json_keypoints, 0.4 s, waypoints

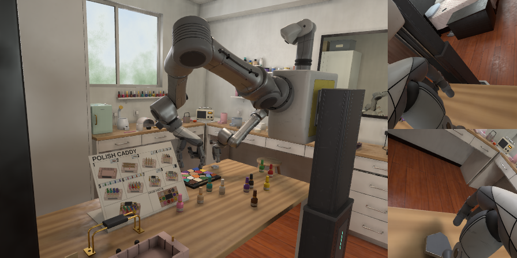R 651 -191 48, 2 -2 -100, 84 -55 3, 26, tips 15 21 122, 17 80 124, 7 47 80, -11 43 72. L 248 435 263, -2 -2 -100, 76 65 -2, 33, tips 13 -17 134, 17 -85 136, 7 -47 80, -11 -43 71. Base. Camera -409 1081 579, 70 -69 -19, -70 -71 3
{"right": {"points": [647.7, -188.9, 167.9, 631.4, -178.3, 47.3, 670.0, -203.4, 48.7], "thumb": [14.9, 21.4, 122.1], "index": [16.9, 80.3, 123.5], "middle": [7.1, 46.9, 80.5], "ring": [-10.8, 43.3, 71.6]}, "left": {"points": [250.2, 436.8, 382.9, 268.1, 452.3, 262.3, 227.9, 417.5, 263.6], "thumb": [13.0, -16.9, 134.3], "index": [16.8, -85.3, 136.1], "middle": [7.0, -47.3, 80.4], "ring": [-10.7, -43.0, 70.9]}, "base": [0.0, 0.0, 0.000]}

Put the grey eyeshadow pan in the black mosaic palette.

{"right": {"points": [648.4, -188.8, 131.9, 631.7, -178.1, 11.3, 670.9, -202.5, 12.6], "thumb": [14.9, 21.3, 122.1], "index": [16.9, 79.8, 123.6], "middle": [7.1, 47.0, 80.6], "ring": [-10.7, 43.2, 72.1]}, "left": {"points": [250.4, 436.4, 383.1, 268.8, 452.3, 262.5, 227.7, 416.7, 263.7], "thumb": [13.2, -16.9, 134.3], "index": [16.9, -85.4, 136.1], "middle": [7.0, -47.4, 80.5], "ring": [-10.7, -43.2, 70.6]}}
